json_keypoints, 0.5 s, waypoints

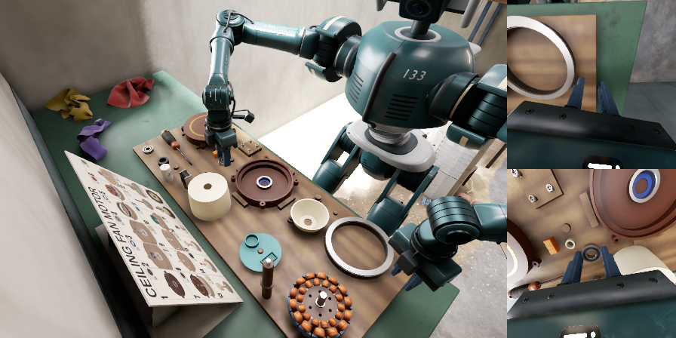R 450 -257 902, 1 0 -100, 17 98 0, 34. L 377 290 898, 1 0 -100, 25 97 1, 26. Base. Camera 780 286 1485, -45 -54 -71, -76 64 -1
{"right": {"points": [449.1, -256.9, 1022.2, 445.3, -283.5, 902.2, 454.7, -230.3, 902.3]}, "left": {"points": [375.8, 290.0, 1018.4, 382.7, 312.5, 898.5, 371.2, 268.2, 898.3]}, "base": [0.0, 0.0, 0.000]}

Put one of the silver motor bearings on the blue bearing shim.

{"right": {"points": [394.0, -149.5, 1024.6, 390.0, -174.0, 904.6, 398.3, -124.5, 904.7]}, "left": {"points": [376.8, 291.9, 1018.5, 382.8, 312.8, 898.3, 371.4, 268.5, 898.7]}, "base": [-0.6, -0.1, 0.000]}
